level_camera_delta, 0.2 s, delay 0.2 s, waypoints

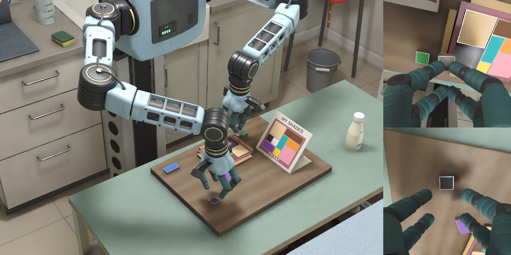R 78 1084 1165, 7 99 8, -74 0 67, 35, tips 18 -26 131, 19 26 131, -19 26 131, -19 -26 131. L 132 1073 1426, -7 99 7, -65 1 -76, 4, tips 18 9 131, 19 -11 131, -19 -5 130, -19 6 130. Base. Camera 1154, 0 61 80, 100 0 0

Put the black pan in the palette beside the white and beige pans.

R501504498500500500501t500500500i500500500m500500500r500499500 L477510474499520500497t500491496i500515494m500511495r500490495 B500500500
